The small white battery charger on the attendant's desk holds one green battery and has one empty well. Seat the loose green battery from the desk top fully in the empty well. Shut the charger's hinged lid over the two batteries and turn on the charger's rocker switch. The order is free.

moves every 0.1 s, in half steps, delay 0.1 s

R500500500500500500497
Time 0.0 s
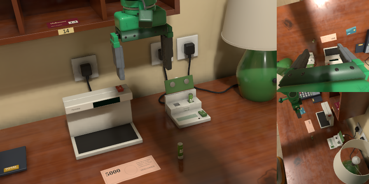C528 R499581416500600500405500469094e528495358

R503510503503500501500
R510524505507500502493
R518546509511500503500
R524566518516500505492
R531580520521500506500
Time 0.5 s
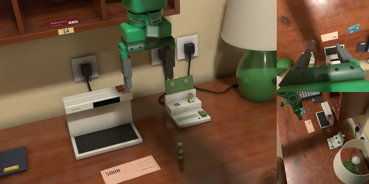C528 R503592419498600508405500469076e530497357

R534584521525500507492
R534588521526500509500
R536592520524500509492
R536592522523500507500
R536588522525500507493
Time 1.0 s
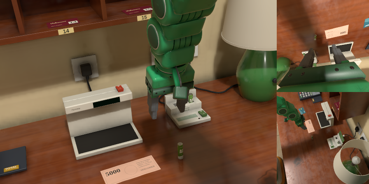C528 R512617425490595529405500469060e537507358

R534586521525500507500
R531584518523500507497
R526568515519500507500
R520548511514500504500
R511524509509500503500
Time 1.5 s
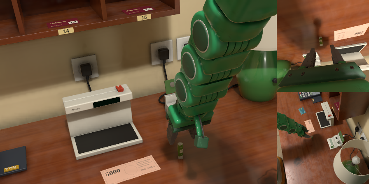C528 R520637430485588546405500469050e542521365

R505510503504500501500
hold
hold
R500500500500500500494
R498512507
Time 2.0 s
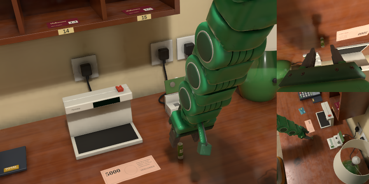C528 R520639430484587548405500469048e542522365

R496524514500500500488
R495532518
R496536520500500500494
R495534518
R495526516
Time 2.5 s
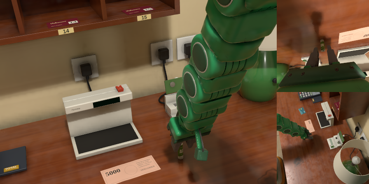C528 R519647435485587547405500469030e540530372

R497514509
hold
R499500498500500500470
hold
hold
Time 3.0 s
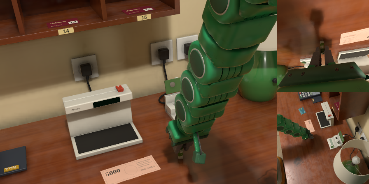C528 R518649436484587547405500469013e539531373

hold
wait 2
R501484504
R502464508
R501444516
R501430531
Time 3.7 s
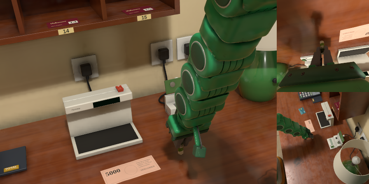C528 R519642438484587547405500469013e541526371

R504432553
R504444574
R504466587
R504484595
R505496597
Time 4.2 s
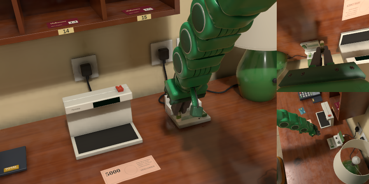C528 R520629458485587546405500469013e545525380

R505498599
R505496599
R506502594
R504514587
R502528575
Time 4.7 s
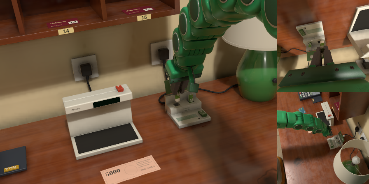C528 R521630485484587546405499469013e546538396

R504532553
R502526535
R499518517
R499510504
hold
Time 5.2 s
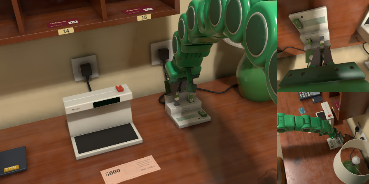C528 R522636493484587547405500469013e545547402

hold
R498500501
hold
R500500500
hold
R500504500
R499510498
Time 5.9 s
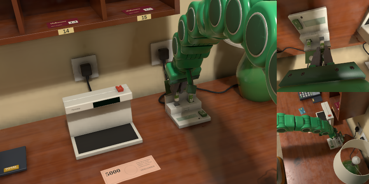C528 R521637493484587547405500469013e545547402

R499516498
R499520498
R499524498
R499524498
R500522500
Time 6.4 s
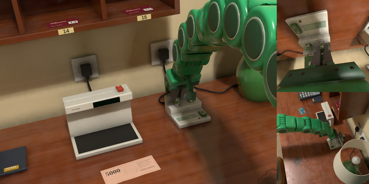C528 R521643493484587547405500469013e545551403

R500518500
R500512500
hold
hold
R500500500500502500519
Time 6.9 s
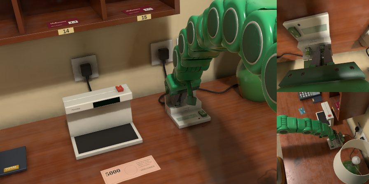C528 R521645493484587547405500469013e544553403

hold
R500500500
hold
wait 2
R500484500
R500466500
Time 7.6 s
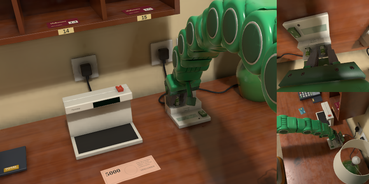C528 R521645493485587547405500470032e544552403

R501446502504498501500
R502430506507498502500
R505428517511500503500
R506438534514500504500
R504454553514500504500
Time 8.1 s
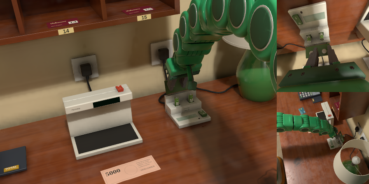C528 R522629496483583553405500469032e547543400

R503470564512500505500
R501496558511500503500
R500514546509500503500
R498528526
R497538511
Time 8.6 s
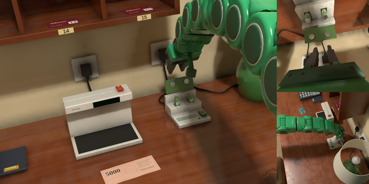C528 R522626510480577560405500469032e547553406

R497524505
hold
hold
hold
hold
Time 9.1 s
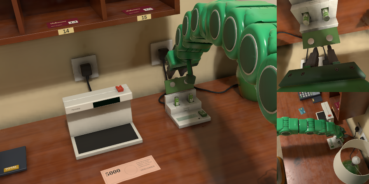C528 R522630511480577561405500469032e546555407

R505502488
R507502477
R511502467
R511502461
R514508458
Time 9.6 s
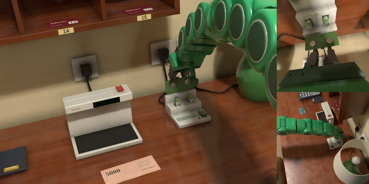C528 R524630504480576561405500469032e549549403

R513510462
R512522465
R509524474
R505522484
R503522489
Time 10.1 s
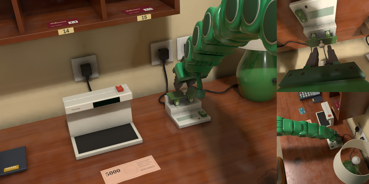C528 R527635496480576561405500469032e552546399

R501516496
R500508500
hold
hold
R503492491
R507484477496500499500
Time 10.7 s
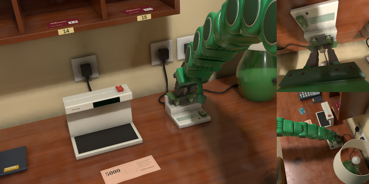C528 R527637494480577561405500469032e553547399

R514486458491500497500
R522500443484500495484
R537522449481500493500
R547536469482500495473
R549546489482500495500
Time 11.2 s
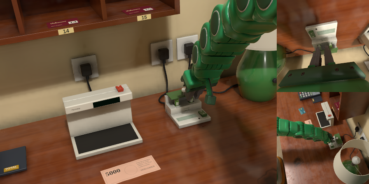C528 R535640483484585551405500469002e557541396

R539550503486500496500
R521546502491500497500
R508534500
R503520501
R501514502
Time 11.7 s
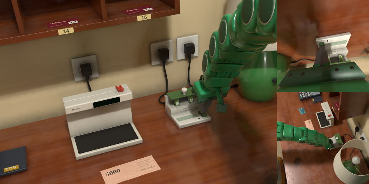C528 R541650483485588544405500469000e559549401

R498508501
hold
hold
R499486498500500500510
R500464494500500500536
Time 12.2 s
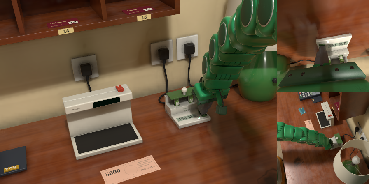C528 R541650483486588544405500469006e559548400

R507440477
R515428454501500502540
R520428442498500501540
R520428442498500501540
R514448450498500501531
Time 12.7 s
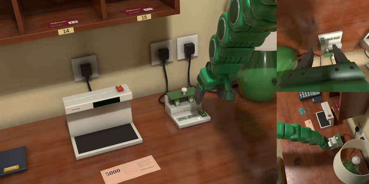C528 R545631471485588545405500469078e564529389

R511462467
R506486479
hold
hold
R500498500
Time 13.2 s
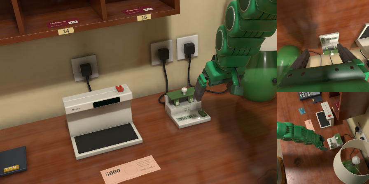C528 R546626467485588545405500469094e566524384

hold
hold
hold
hold
hold
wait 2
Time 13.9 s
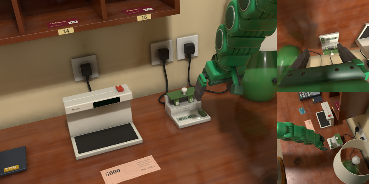C528 R546626467485588545405500469094e566524384

hold
hold
hold
hold
hold
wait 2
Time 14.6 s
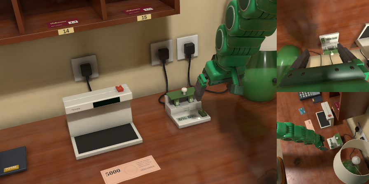C528 R546626467485588545405500469094e566524384

done
